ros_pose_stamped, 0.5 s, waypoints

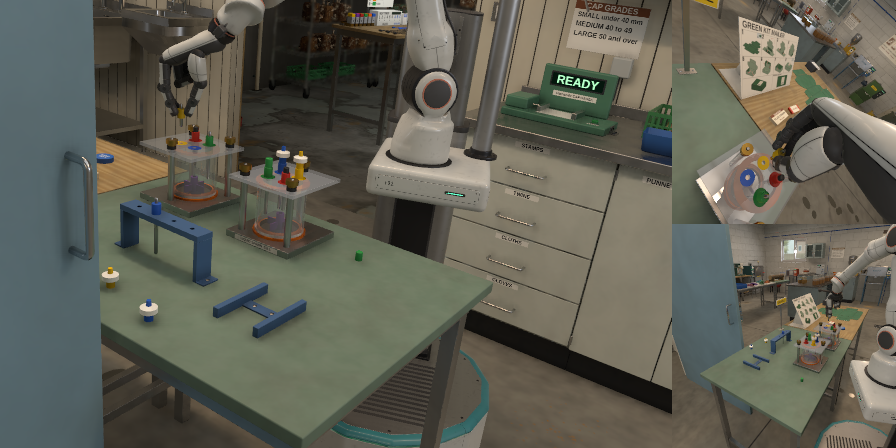R 261 -563 232, -1 -2 -100, 1 -100 2, 7, tips 21 50 177, 35 79 179, 8 78 177, -14 61 79, -31 60 72. Base. Camera 1745 91 611, -92 -16 -37, -21 97 11
pose: {position: {x: 0.2606, y: -0.5628, z: 0.2317}, orientation: {x: 1.000, y: 0.005, z: -0.005, w: 0.008}}
gripper: {position: 0.0074}
thumb: {thumb_x: 0.0207, thumb_y: 0.0501, thumb_z: 0.1766}
index: {index_x: 0.0346, index_y: 0.0794, index_z: 0.1789}
middle: {middle_x: 0.0083, middle_y: 0.0780, middle_z: 0.1774}
ring: {ring_x: -0.0141, ring_y: 0.0612, ring_z: 0.0792}
little: {little_x: -0.0312, little_y: 0.0596, little_z: 0.0721}
base: {forward: 0.0000, left: 0.0000, turn_left: 0.000}

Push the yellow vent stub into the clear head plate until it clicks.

pose: {position: {x: 0.2613, y: -0.5614, z: 0.2229}, orientation: {x: 1.000, y: 0.001, z: -0.013, w: 0.021}}
gripper: {position: 0.0000}
thumb: {thumb_x: 0.0246, thumb_y: 0.0658, thumb_z: 0.1717}
index: {index_x: 0.0317, index_y: 0.0679, index_z: 0.1743}
middle: {middle_x: 0.0081, middle_y: 0.0730, middle_z: 0.1753}
ring: {ring_x: -0.0143, ring_y: 0.0616, ring_z: 0.0788}
little: {little_x: -0.0307, little_y: 0.0595, little_z: 0.0722}
base: {forward: -0.0002, left: 0.0000, turn_left: 0.000}
